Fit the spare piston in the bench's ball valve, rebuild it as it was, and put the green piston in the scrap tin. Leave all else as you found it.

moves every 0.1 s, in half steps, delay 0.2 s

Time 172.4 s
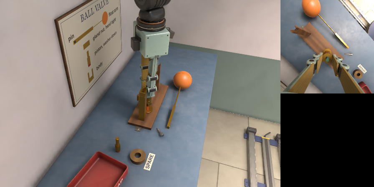C538 R508630425500600500539500408037e565472352

R500500500500416500500
R500498500500416500500
R500498500500416500500
R500498500500416500500
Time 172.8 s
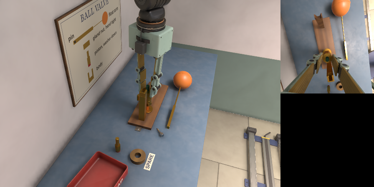C538 R508630425500600500584500446037e565472352

R500498500500416500500
R500498500500416500500
R500498500500418500500
R500498500500418500500
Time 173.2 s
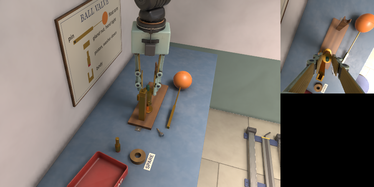C538 R508630425500600500600500504037e565472352

R500498500500436500500
R500500500500468500500
hold
hold
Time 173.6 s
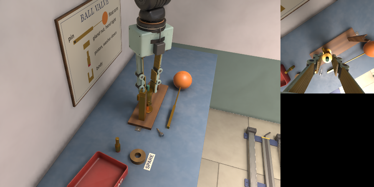C538 R508630425500600500583500555037e565471352

R500500500500500500510
R500500500500498500506
R500500500500500500500
R500500500500508500500
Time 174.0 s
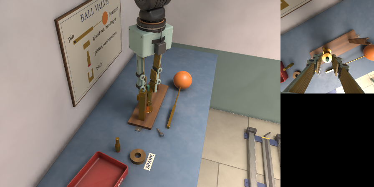C538 R508630425500600500581500559038e565472352

R500500500500536500500
R500500500500564500500
R500500500500580500500
R500500500500584500500
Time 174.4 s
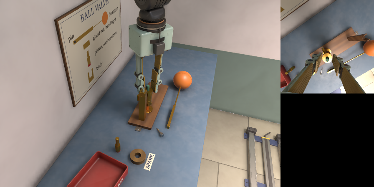C538 R508630425500600500589500545044e565472352

R500500500500584500500
R500500500500584500500
R500500500500584500500
R500500500500584500500
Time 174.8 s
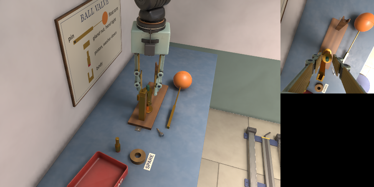C538 R508630425500600500599500487044e565472352

R500500500500584500500
R500500500500584500500
R500500500500584500500
R500500500500584500500
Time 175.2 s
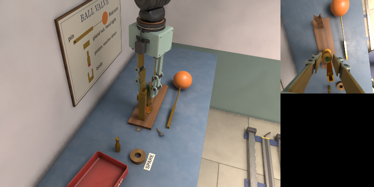C538 R508630425500600500574500432044e565472352

R500500500500566500484
R500500500500534500500
R500500500500510500500
hold
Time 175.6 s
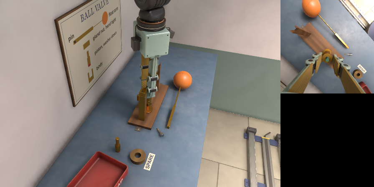C538 R508630425500600500530500405038e565472352

R500500500500480500500
R500498498500448500500
R500498498500424500500
R500498500500416500500
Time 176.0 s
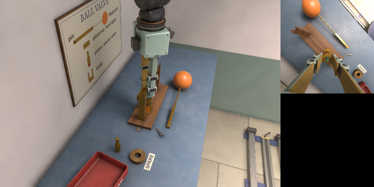C538 R508630425500600500538500407037e565472352

R500498500500416500500
R500498500500416500500
R500498498500416500500
R500498498500414500500
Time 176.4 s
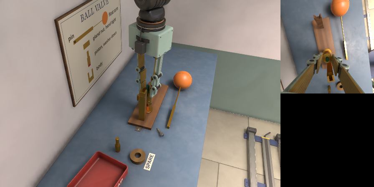C538 R508630425500600500583500444037e565472352

R500498500500414500500
R500498500500416500500
R500498500500416500500
R500498498500416500500
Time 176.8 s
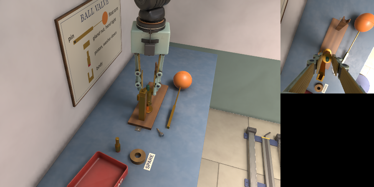C538 R508630425500600500600500502037e565472352

R500498498500422500510
R500498500498448500506
hold
R500500500500498500500
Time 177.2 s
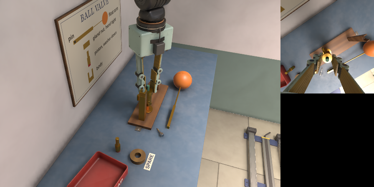C538 R508630425500600500583500556040e565471352

R500502498500508500500
R500500500500536500500
R500500502500566500500
R500500500500582500500
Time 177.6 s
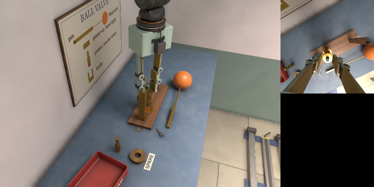C538 R508630424500600500583500556043e565471352

R500500498500584500500
R500500500500584500500
R500500500500584500500
R500500500500584500500
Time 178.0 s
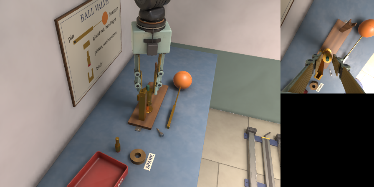C538 R508630424500600500600500502043e565472352

R500500500500584500500
R500500500500584500500
R500500500500584500500
R500500500500584500500
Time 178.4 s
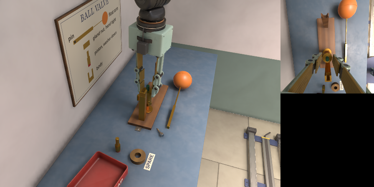C538 R508630425500600500583500444043e566471352

R500500500500584500500
R500500500500566500484
R500500500500536500500
hold
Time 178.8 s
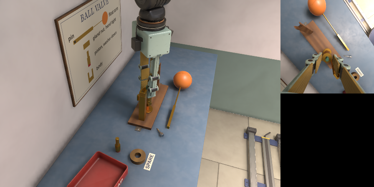C538 R508630425500600500537500407043e566471352

hold
R500500500500478500500
R500500500500448500500
R500500500500424500500
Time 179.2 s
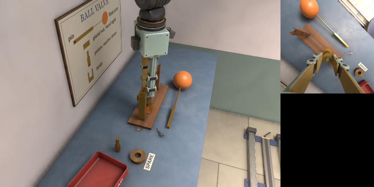C538 R508630425500600500529500404038e566471352

R500500500500416500500
R500500500500416500500
R500500500500416500500
R500500500500416500500
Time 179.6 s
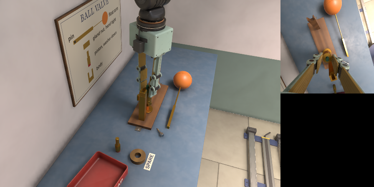C538 R508630425500600500574500433038e566472352

R500500500500416500500
R500500500500416500500
R500500500500416500500
R500500500500416500500
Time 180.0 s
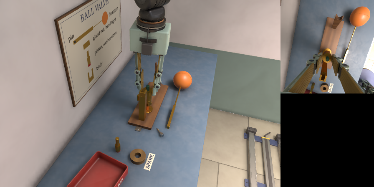C538 R508630425500600500599500487038e565472352

R500500500500416500500
R500500500500422500500
R500500500500450500500
R500500500500480500500
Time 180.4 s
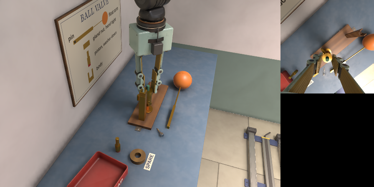C538 R508630425500600500589500545038e565471352

hold
hold
R500500500500500500510
R500500500500500500506
hold
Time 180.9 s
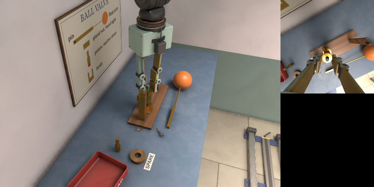C538 R508629425500600500581500558038e565471352

R500500500500506500500
R500500500500534500500
R500500500500564500500
R500500500500582500500
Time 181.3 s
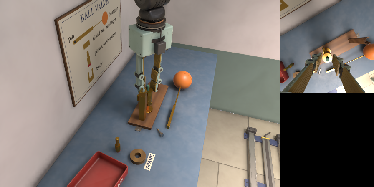C538 R508629425500600500583500555044e565471352

R500500500500584500500
R500500500500584500500
R500500500500584500500
R500500500500584500500
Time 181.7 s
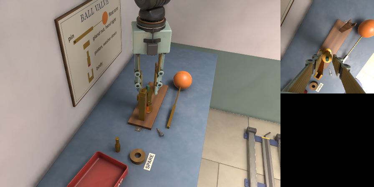C538 R508629425500600500600500502044e565471352

R500500500500584500500
R500500500500584500500
R500500500500584500500
R500500500500584500500
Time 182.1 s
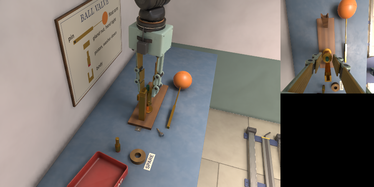C538 R508629425500600500583500444044e565472352

R500500500500584500500
R500500500500566500484
R500500500500536500500
hold
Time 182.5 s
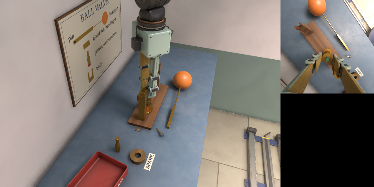C538 R508630425500600500538500407044e566472352

hold
R500500500500478500500
R500500500500446500500
R500500500500424500500
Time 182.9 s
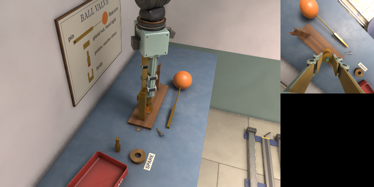C538 R508630425500600500529500404037e566472352

R500500498500416500500
R500500498500416500500
R500500500500416500500
R500500500500416500500
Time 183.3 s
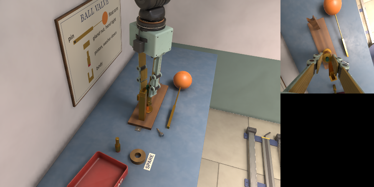C538 R508629425500600500574500433037e566472352

R500500500500416500500
R500500498500416500500
R500500498500416500500
R500500498500416500500
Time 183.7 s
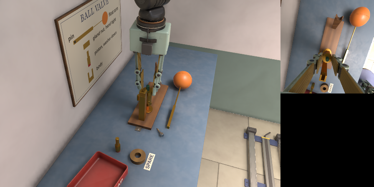C538 R508629425500600500599500487037e565472352

R500500500500416500500
R500500500500422500510
R500500500500448500507
hold
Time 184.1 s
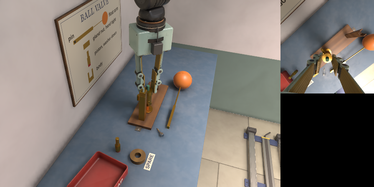C538 R508629425500600500589500545037e565471352

hold
R500500500500508500500
R500500500500536500500
R500500500500566500500
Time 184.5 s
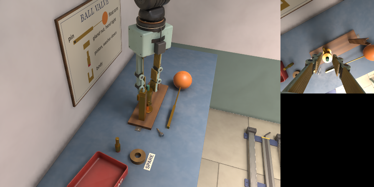C538 R508629425500600500581500559044e565471352

R500500500500582500500
R500500500500584500500
R500500500500584500500
R500500500500584500500
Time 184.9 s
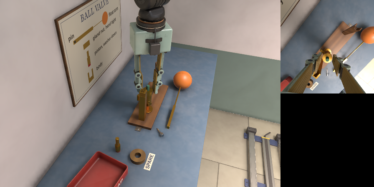C538 R508629425500600500599500517044e565471352

R500500500500584500500
R500500500500584500500
R500500500500584500500
R500500500500584500500
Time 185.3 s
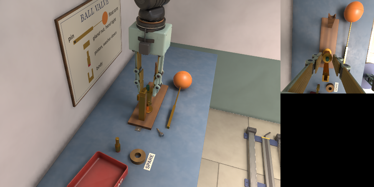C538 R508629425500600500591500458044e565472352

R500500500500584500500
R500500500500584500500
R500500500500566500483
R500500500500534500500
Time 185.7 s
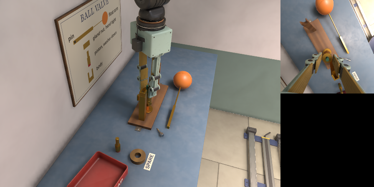C538 R508629425500600500550500413044e565472352

R500500500500510500500
hold
R500500500500480500500
R500500500500448500500
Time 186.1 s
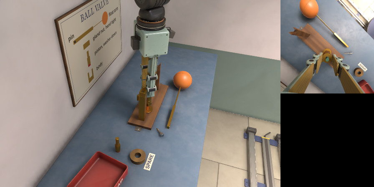C538 R508629425500600500529500404038e565472352

R500500500500424500500
R500500500500416500500
R500500500500414500500
R500498500500414502500
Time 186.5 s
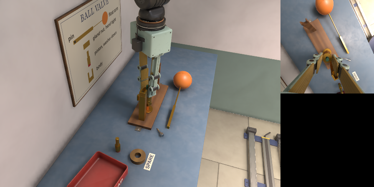C538 R508629425500600500562500422038e565472352

R500498500500416502500
R500496500500416500500
R500496500500418500500
R500494500500416502500
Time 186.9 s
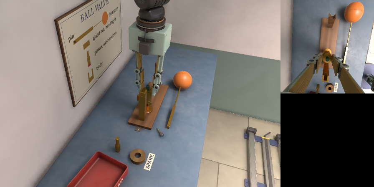C538 R508629425500600500596500472038e565472352

R500494500500416502500
R500492500500416500500
R500492500500422500500
R500492500500450502500
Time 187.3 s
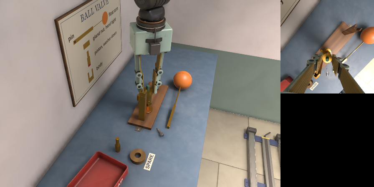C538 R508629425500600500595499532038e565471352

R500492500498480500500
hold
hold
R500496500500500502510
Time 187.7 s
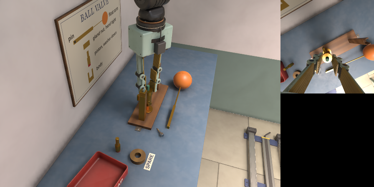C538 R508629425501600500581499558038e565471352

R500498500500500502506
R500500500
R500504500498506500500
R500504498498534500500
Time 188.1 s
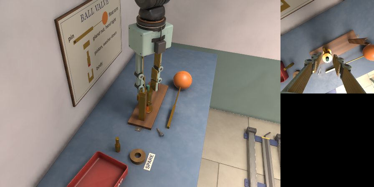C538 R508629425500600501581500558045e566471352

R500500498500566500500
R502500500500582500500
R500500500500584500500
R500502500500584500500
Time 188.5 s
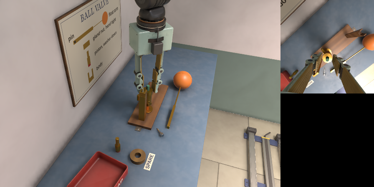C538 R508629424500600500595500531044e566471352

R500500500500584500500
R500500500500584500500
R500500500500584500500
R500500500500584500500
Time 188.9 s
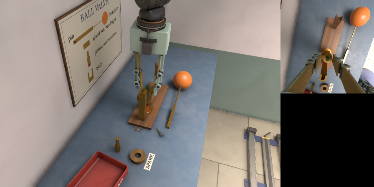C538 R508629425500600500596500472044e566471352

R500500500500584500500
R500500500500584500500
R500500500500584500500
R500500500500566500484
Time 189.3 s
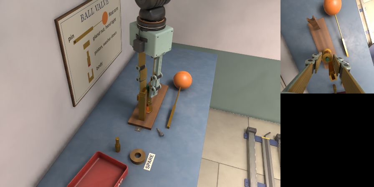C538 R508629425500600500563500422044e566471352

R500500500500536500500
hold
hold
R500500500500480500500
